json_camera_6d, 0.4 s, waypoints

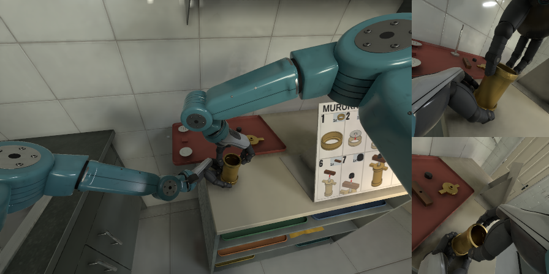R 83 74 470, 0 76 65, 99 -9 11, 55, tips 11 12 124, 25 81 125, 7 82 126. L 78 136 525, 90 37 21, -9 65 -76, 36, tips 14 -10 125, 14 -78 125, 6 -44 63. Base. Head -10 40. Camera 455, 0 -77 -64
{"right": {"position": [0.083, 0.074, 0.470], "rotation": [-0.137, -0.640, 0.756, 0.991, -0.087, 0.106], "gripper": 0.055, "thumb": [0.011, 0.012, 0.124], "index": [0.025, 0.081, 0.125], "middle": [0.007, 0.082, 0.126]}, "left": {"position": [0.078, 0.136, 0.525], "rotation": [0.419, -0.666, -0.618, -0.090, 0.646, -0.758], "gripper": 0.036, "thumb": [0.014, -0.010, 0.125], "index": [0.014, -0.078, 0.125], "middle": [0.006, -0.044, 0.063]}, "base": [0.000, 0.000, 0.000], "head": [-0.175, 0.699]}

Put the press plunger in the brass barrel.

{"right": {"position": [0.083, 0.072, 0.471], "rotation": [-0.141, -0.643, 0.753, 0.990, -0.091, 0.108], "gripper": 0.065, "thumb": [0.014, 0.006, 0.124], "index": [0.024, 0.086, 0.125], "middle": [0.007, 0.086, 0.126]}, "left": {"position": [0.078, 0.136, 0.526], "rotation": [0.423, -0.670, -0.610, -0.087, 0.641, -0.763], "gripper": 0.021, "thumb": [0.018, -0.042, 0.119], "index": [0.019, -0.045, 0.116], "middle": [0.006, -0.044, 0.063]}, "base": [0.000, -0.001, 0.000], "head": [-0.174, 0.699]}
